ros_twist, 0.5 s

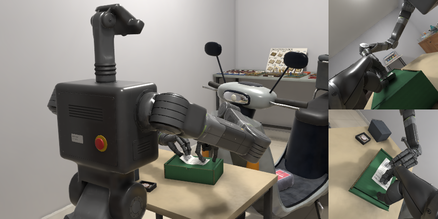R 489 -80 860, 4 -9 -100, -20 98 -9, 30, tips 15 24 124, 23 69 125, 7 69 125, -10 40 66, -21 39 60. L 470 21 869, -17 -77 -62, 13 60 -79, 13, tips 14 -32 124, 23 -61 125, 6 -59 125, -10 -41 58, -22 -41 52. Base. Camera -787 -795 1407, 79 58 -22, 58 -81 -4

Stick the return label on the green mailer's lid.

right_twist: {linear: {x: 0.000, y: 0.000, z: 0.000}, angular: {x: 0.00, y: 0.00, z: 0.00}}
right_gripper: {position: 0.033}
right_thumb: {thumb_x: 0.000, thumb_y: 0.000, thumb_z: 0.000}
right_index: {index_x: 0.001, index_y: 0.002, index_z: 0.000}
right_middle: {middle_x: -0.003, middle_y: 0.001, middle_z: 0.001}
right_ring: {ring_x: 0.000, ring_y: 0.000, ring_z: 0.000}
right_little: {little_x: 0.000, little_y: 0.000, little_z: 0.000}
left_twist: {linear: {x: -0.003, y: 0.015, z: 0.004}, angular: {x: 0.00, y: 0.00, z: 0.00}}
left_gripper: {position: 0.019}
left_thumb: {thumb_x: 0.000, thumb_y: 0.003, thumb_z: 0.000}
left_index: {index_x: 0.000, index_y: 0.000, index_z: 0.000}
left_middle: {middle_x: 0.000, middle_y: 0.000, middle_z: 0.000}
left_ring: {ring_x: 0.000, ring_y: 0.000, ring_z: 0.003}
left_little: {little_x: 0.001, little_y: 0.004, little_z: 0.004}
cmd_vel: {linear: {x: 0.000, y: 0.000}, angular: {z: 0.000}}
